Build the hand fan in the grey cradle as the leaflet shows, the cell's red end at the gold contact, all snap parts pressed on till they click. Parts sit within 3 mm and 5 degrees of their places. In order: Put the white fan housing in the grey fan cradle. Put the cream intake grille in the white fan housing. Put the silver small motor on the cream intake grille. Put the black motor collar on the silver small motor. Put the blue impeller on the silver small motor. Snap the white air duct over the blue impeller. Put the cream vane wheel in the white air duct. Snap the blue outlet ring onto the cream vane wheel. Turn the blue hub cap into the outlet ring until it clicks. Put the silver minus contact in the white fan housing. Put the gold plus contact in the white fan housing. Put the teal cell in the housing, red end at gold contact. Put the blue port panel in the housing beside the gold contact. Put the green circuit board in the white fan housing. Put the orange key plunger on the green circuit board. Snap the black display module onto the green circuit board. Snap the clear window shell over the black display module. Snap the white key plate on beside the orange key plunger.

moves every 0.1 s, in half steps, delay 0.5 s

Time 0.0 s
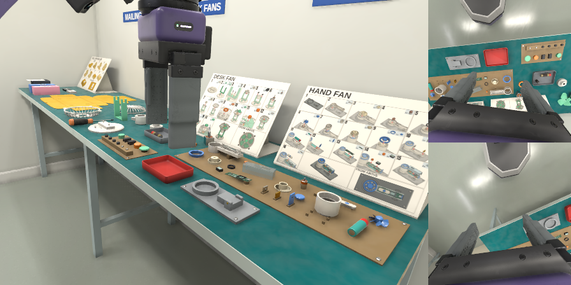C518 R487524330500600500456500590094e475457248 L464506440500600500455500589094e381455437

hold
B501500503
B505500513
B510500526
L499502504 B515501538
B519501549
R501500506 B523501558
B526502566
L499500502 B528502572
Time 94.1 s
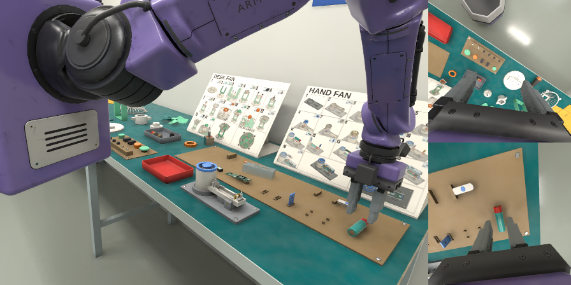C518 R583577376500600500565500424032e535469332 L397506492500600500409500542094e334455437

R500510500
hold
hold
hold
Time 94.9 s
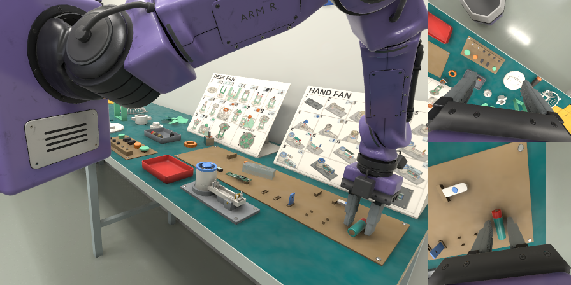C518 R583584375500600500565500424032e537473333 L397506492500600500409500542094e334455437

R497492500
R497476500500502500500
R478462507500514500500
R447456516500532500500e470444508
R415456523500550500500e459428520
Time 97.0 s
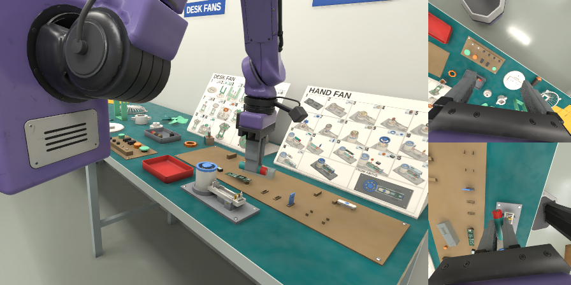C518 R519560394501600500437500423017e499437348 L397506492500600500409500542094e334455437

hold
R498506499500500500500
hold
hold
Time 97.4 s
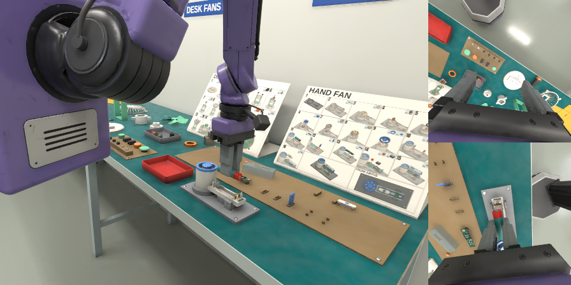C518 R513568396500600500427500432017e502440355 L397506492500600500409500542094e334455437

hold
R500510500
R501520498
R501528498
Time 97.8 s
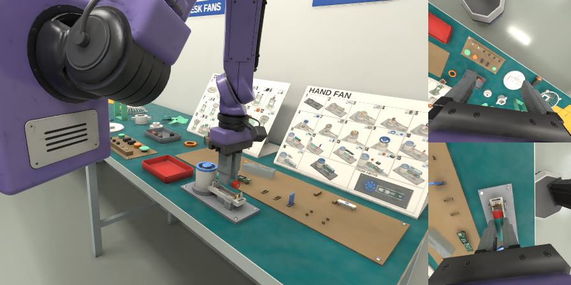C518 R512571396500600500427500432017e504442357 L397506492500600500409500542094e334455437

R500532500
R500528500
R500520500
R500510500
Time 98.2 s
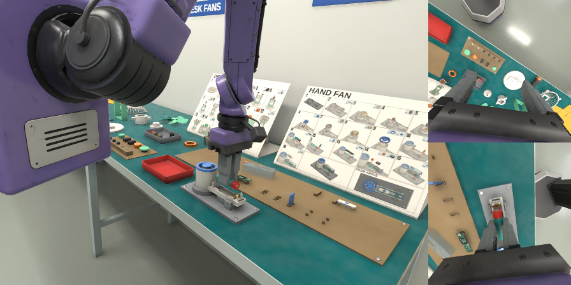C518 R512573396500600500427500432017e505443359 L397506492500600500409500542094e334455437

hold
hold
hold
R498500499500500500510
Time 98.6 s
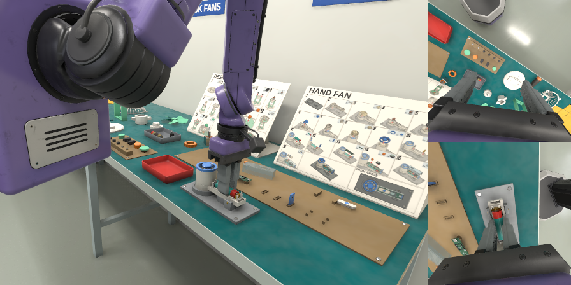C518 R512578396500600500427500432017e506445364 L397506492500600500409500542094e334455437

R498500499500500500508
hold
hold
R500494500
R500482500
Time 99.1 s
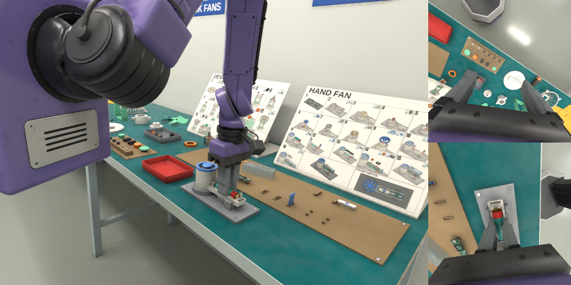C518 R512578396500600500427500432017e506446364 L397506492500600500409500542094e334455437

R503456500
R507428500
R528422502
R559440503
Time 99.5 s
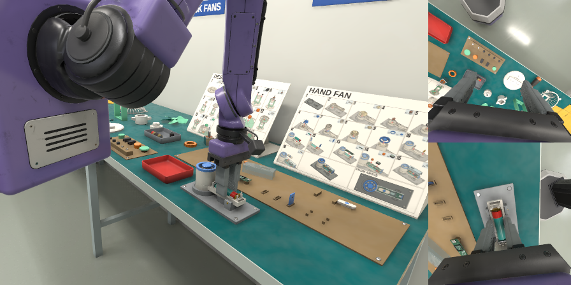C518 R512578396500600500427500432025e506445364 L397506492500600500409500542094e334455437

R593470504
R610496507
R617510507500502500508
R619516505
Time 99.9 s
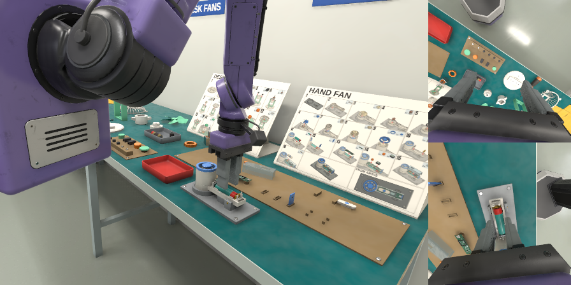C518 R513569396500600500427500432025e504441353 L397506492500600500409500542094e334455437

R611522505e550542508
R601532502
R578538504
R549540503
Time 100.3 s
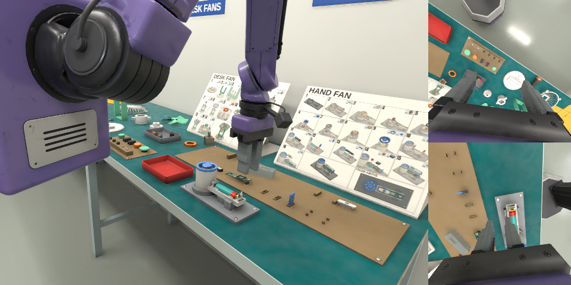C518 R532564397500600500427500432027e512444347 L398506492500600500409500542094e334455437

R523532502
hold
hold
hold
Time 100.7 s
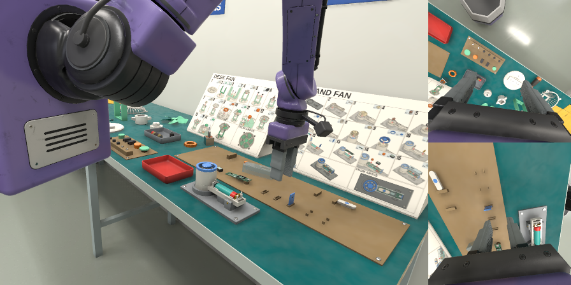C518 R548568398499600500426500432033e521452348 L397506492500600500409500542094e334456437

hold
hold
R500508500500498500500
R502516501
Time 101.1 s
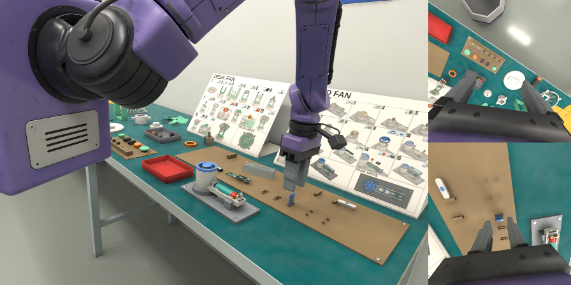C518 R553573398500600500426500432033e524455350 L397506492500600500409500542094e334456437

R502528501500496500500
R502532501
R502528501
R500520500
R500510500
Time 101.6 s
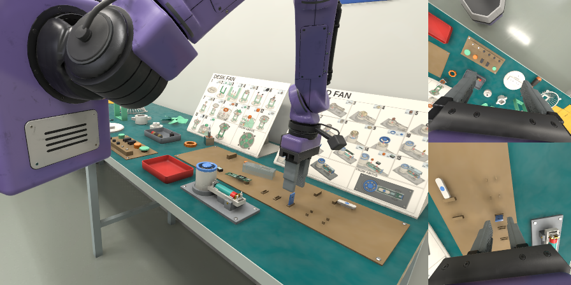C518 R553574398500600500427500432033e524456351 L397506492500600500409500542094e334456437

hold
hold
R500500500
hold
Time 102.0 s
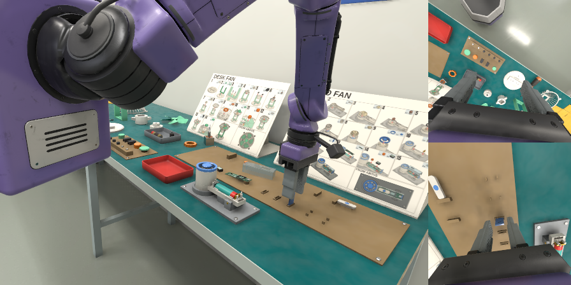C518 R553579398500600500428500431033e526459353 L398506492500600500409500542094e334456437

R500500500500500500475
hold
hold
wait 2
Re511508484
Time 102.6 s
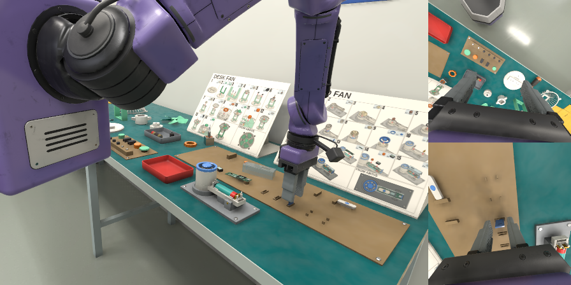C518 R553580398500600500428500431033e527459353 L397506492500600500409500542094e334456437

Re524520463
Re534530445
R500500500500500500500e535538439
Re536546438
Re534552438
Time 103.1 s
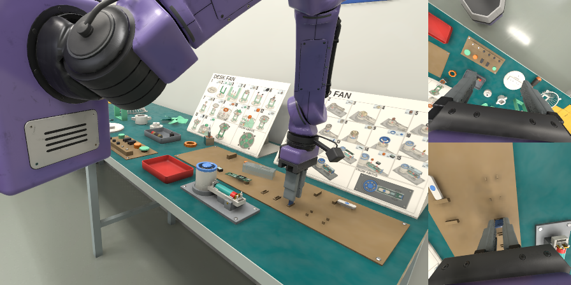C518 R553580398500600500428500431017e527460352 L397506492500600500409500542094e334455437

Re531558439
Re528564439
Re524566441
Re521572446
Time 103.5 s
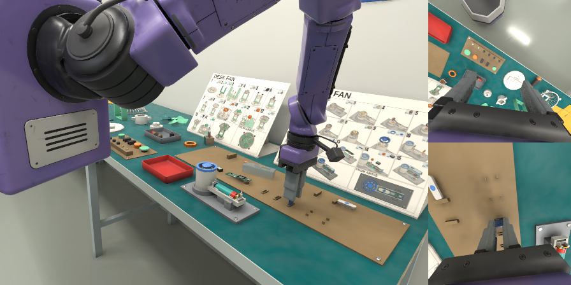C518 R553580398500600500428500431017e533466342 L397506492500600500409500542094e334455437

Re517576451
Re514578456
Re510578461
Re506572467
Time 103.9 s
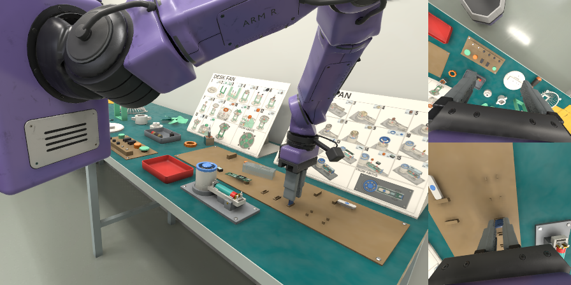C518 R553580398500600500428500431017e538477331 L397506492500600500409500542094e334455437

Re503562475
Re501548481
Re501534488
R500492500
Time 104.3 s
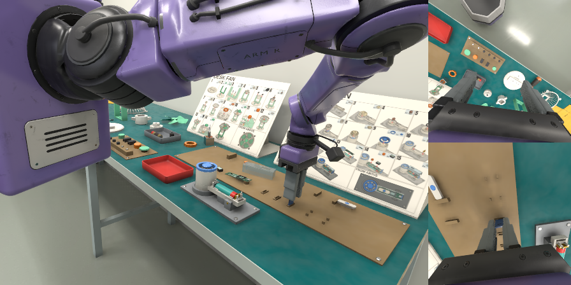C518 R553580398500600500428500431017e541490323 L397506492500600500409500542094e334455437

R500478500
R497452500
R494424498
R476410493
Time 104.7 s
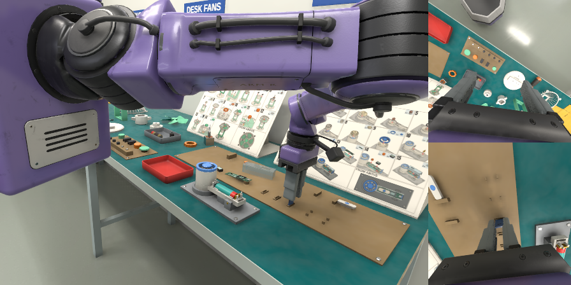C518 R553580398500600500428500431017e541500319 L397506492500600500409500542094e334455437

R448410483
R421424474e489538468
R404438467
R394450462497502500500
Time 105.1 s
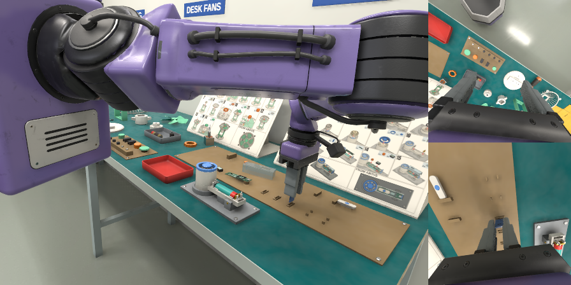C518 R553573398500600501428500431017e541502316 L397506492500600500409500542094e334455437

R390456462
R401478467
R422514472
R449546482
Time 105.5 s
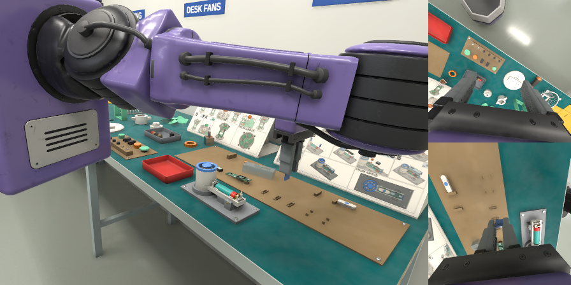C518 R543559395500600501428501431017e538509310 L397506492500600500409500542094e334455437

R474566492
R490566498
R497558500
R500540500
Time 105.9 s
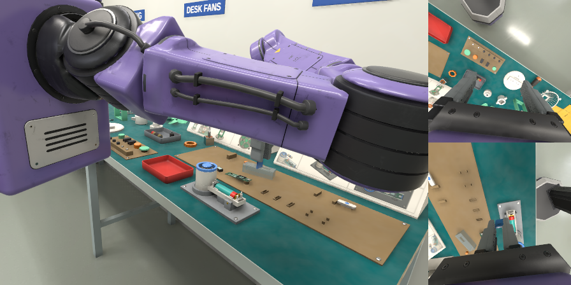C518 R525553389501600500427501432017e536514307 L397506492500600500409500542094e334455437

hold
hold
hold
hold
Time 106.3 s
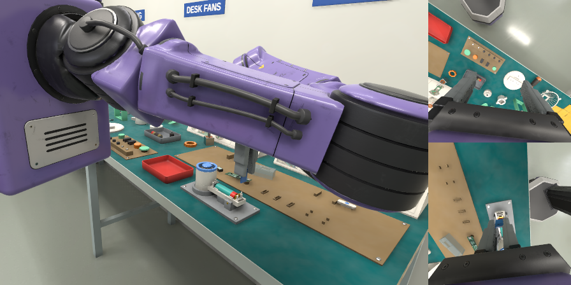C518 R520565387500600500427500432017e535517305 L397506492500600500409500542094e334455437

R498508499
R498518499
R498526499
R500530500
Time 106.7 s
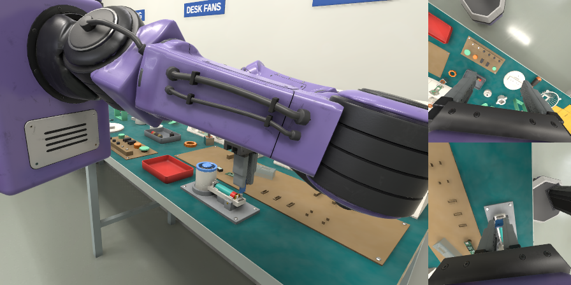C518 R520568387500600500427500432017e535517305 L397506492500600500409500542094e334455437

R500526500
R503520500
R501512498
hold
hold
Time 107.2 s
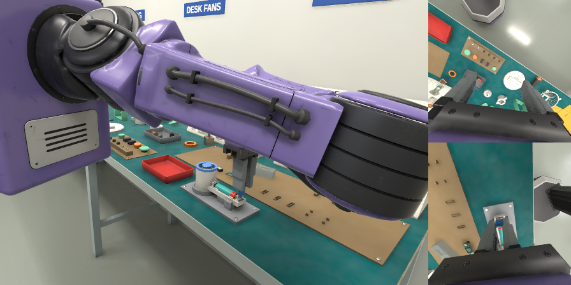C518 R520572387500600500427500432017e534518305 L397506492500600500409500542094e334456437

hold
R501500498500502500510
R501500498500502500508
hold
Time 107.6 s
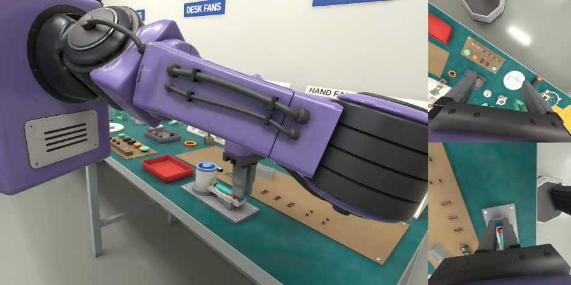C518 R520574387500600500427500432017e534518304 L397506492500600500409500542094e334455437

R500500500
R500498500
R499484502
R499464502
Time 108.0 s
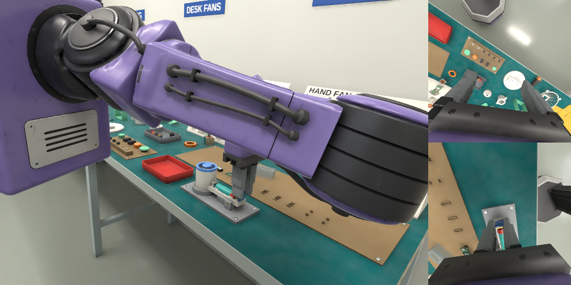C518 R520575387500600500427500432025e534519304 L397506492500600500409500542094e334456437

R499432504
R501412513498498499500
R502430546497498498500
R504468581493500495500
R508510606492500494500e538326637
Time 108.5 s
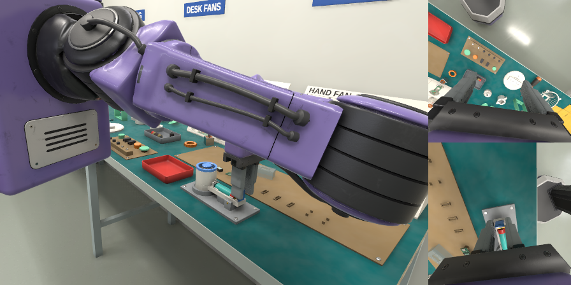C518 R520573387500600500426500432025e534518304 L397506492500600500409500542094e334455437

R509534616495502494510e515356660
R504548620496500495500e499410661
R502550619496500495500
R502552616498500496500
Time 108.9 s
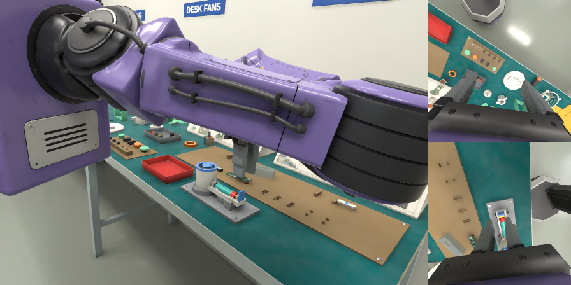C518 R520560392501600499427500431025e540505314 L397506492500600500409500542094e334455437

R503552607498500496500
R503546583
R501536554500500497500
R500522527
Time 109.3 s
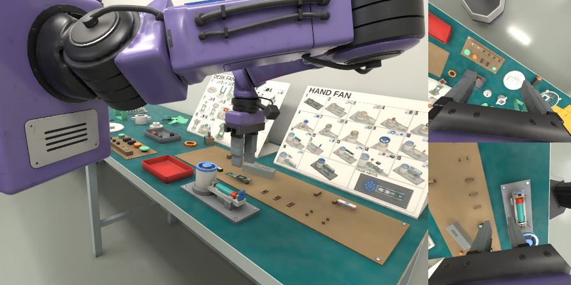C518 R522567414506600493427500432035e541484342 L397506492500600500409500542094e334455437

R500512510
hold
hold
hold
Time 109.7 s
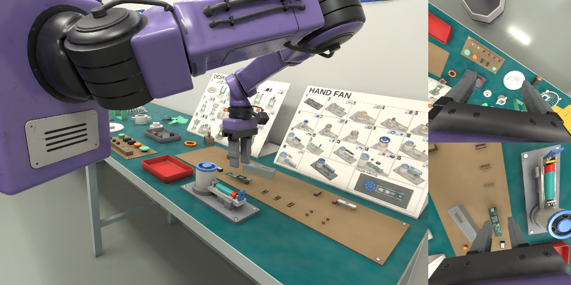C518 R522574429508599491427499432035e537484362 L397507493500600500409500542094e334455437

R500510500
R500520500
R501532498
R503538500
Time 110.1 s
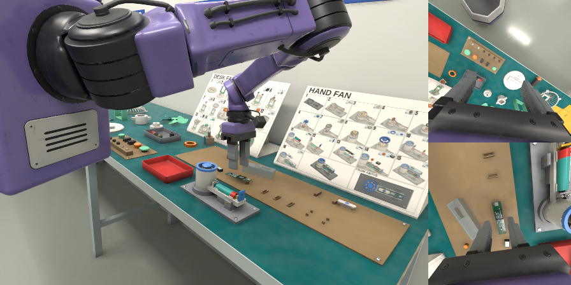C518 R522576432508599491427500432035e537485363 L397506492500600500409500542094e334455437

R502534501
R500524500
R500512500
hold
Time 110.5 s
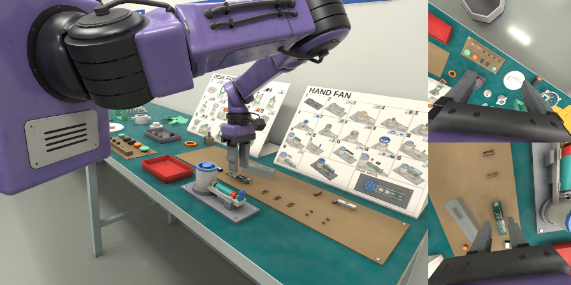C518 R522580432508599491427500432035e537486364 L397506492500600500409500542094e334455437

hold
hold
R500500500500500500474
hold
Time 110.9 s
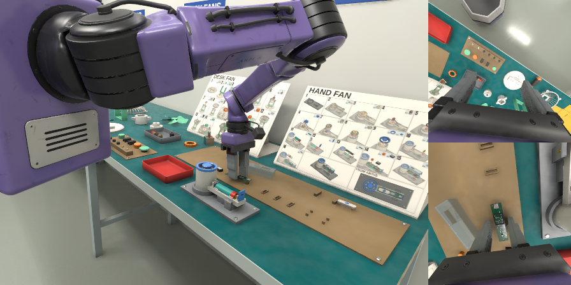C518 R523584432508599491427500432035e537489366 L397506492500600500409500542094e334455437

hold
hold
R498490499
R498476499
R494454484502500501500
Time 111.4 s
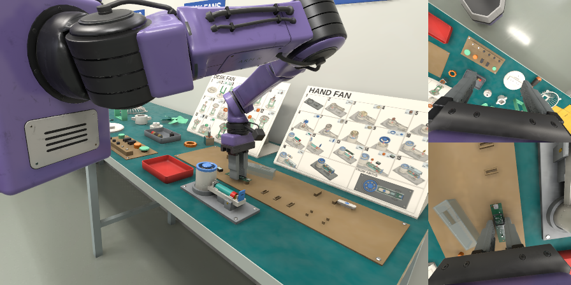C518 R523585432508599491427500432020e537489366 L397506492500600500409500542094e334455437

R488432458502500504500
R481416433504500505500
R477410418504500505500
R474408411504500505500
R474408411504500505500
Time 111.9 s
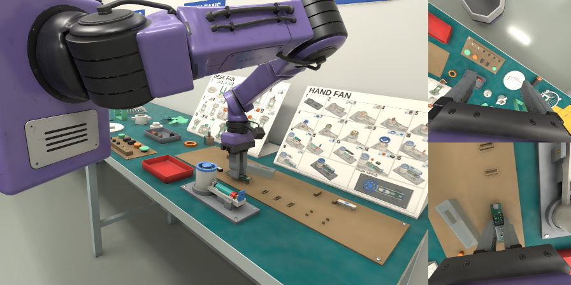C518 R522582432508599492427500432020e537487364 L397506492500600500409500542094e334455437

R473408410503500507500
R473410410503500507500
R475436417503500507500
R479478429504500505500
